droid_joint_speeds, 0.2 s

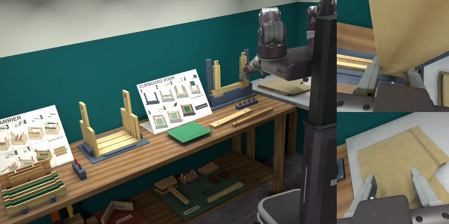R joints 18 70 24 96 -17 -66 -3, 529 -283 149, 84 0 -54, 0 -100 -1, 62. L joints -27 71 46 21 -82 30 113, 645 7 150, 70 19 -69, 26 -96 0, 45. Torso joints 872. Base. Camera -1279 1090 832, 89 -25 -38, -30 -95 -9

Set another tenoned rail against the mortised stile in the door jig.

[0.00, 0.00, 0.00, 0.00, 0.00, 0.00, 0.00, 0.34, 0.00, 0.17, -0.10, -0.08, 0.01, 0.00, -0.01, 0.63, 0.000, 0.000, 0.000, 0.00]
